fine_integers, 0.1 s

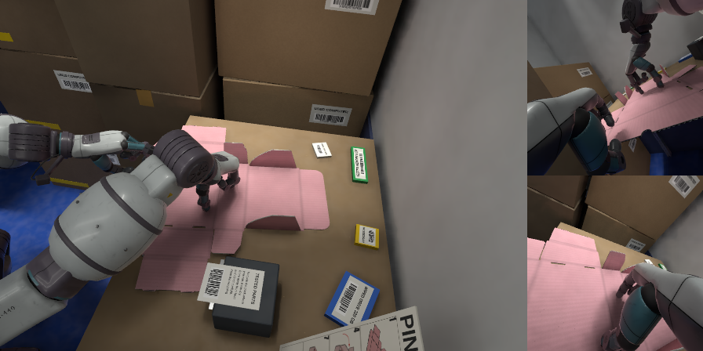R 824 -11 764, -3 -1 -100, 72 70 -2, 50, tips 21 10 153, 21 106 154, 9 54 93. L 624 116 758, 55 8 -83, -82 -12 -55, 16, tips 24 -33 133, 26 -83 136, 9 -54 93. Base. Camera 808 -544 1415, 16 66 -74, 98 -18 5
82450,-1076,76376,-12181,-28734,276,4983,2144,958,15293,2118,10572,15427,854,5391,9289,62384,11584,75780,-20076,17288,-5232,1558,2403,-3271,13292,2567,-8332,13562,852,-5406,9308,0,0,0

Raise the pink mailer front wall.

82363,-1134,75077,-12190,-28730,314,4970,2149,945,15291,2136,10574,15484,856,5392,9297,63180,11255,73281,-20095,17251,-5243,1578,2415,-3284,13289,2567,-8333,13567,851,-5433,9358,8,8,-1
